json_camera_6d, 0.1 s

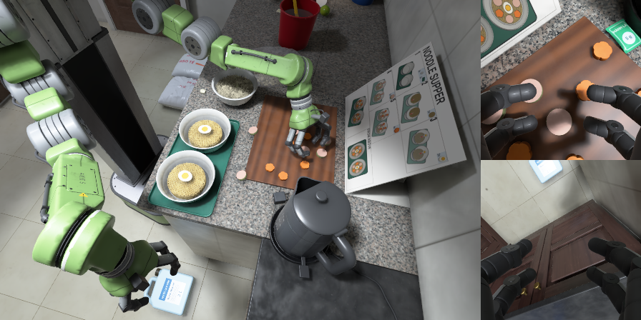R -184 254 514, 11 61 79, 68 -62 38, 59, tips 18 -38 147, 18 37 147, -18 37 147, -18 -37 147. L 227 -33 770, 31 83 46, -82 48 -30, 47, tips 18 32 131, 18 -31 131, -18 -32 130, -18 32 130. Base. Camera 1488, 1 -52 -86
{"right": {"position": [-0.184, 0.254, 0.514], "rotation": [-0.723, -0.492, 0.486, 0.682, -0.623, 0.384], "gripper": 0.059, "thumb": [0.018, -0.038, 0.147], "index": [0.018, 0.037, 0.147], "middle": [-0.018, 0.037, 0.147], "ring": [-0.018, -0.037, 0.147]}, "left": {"position": [0.227, -0.033, 0.770], "rotation": [0.470, 0.282, -0.836, -0.825, 0.478, -0.303], "gripper": 0.047, "thumb": [0.018, 0.032, 0.131], "index": [0.018, -0.031, 0.131], "middle": [-0.018, -0.032, 0.130], "ring": [-0.018, 0.032, 0.130]}, "base": [0.000, 0.000, 0.000]}

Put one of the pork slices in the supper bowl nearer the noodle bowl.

{"right": {"position": [-0.185, 0.254, 0.514], "rotation": [-0.722, -0.491, 0.487, 0.682, -0.623, 0.383], "gripper": 0.060, "thumb": [0.018, -0.038, 0.147], "index": [0.018, 0.038, 0.147], "middle": [-0.018, 0.038, 0.147], "ring": [-0.018, -0.038, 0.147]}, "left": {"position": [0.227, -0.030, 0.774], "rotation": [0.470, 0.280, -0.837, -0.823, 0.481, -0.301], "gripper": 0.047, "thumb": [0.018, 0.032, 0.131], "index": [0.018, -0.031, 0.131], "middle": [-0.018, -0.032, 0.131], "ring": [-0.018, 0.032, 0.130]}, "base": [0.000, 0.000, 0.000]}
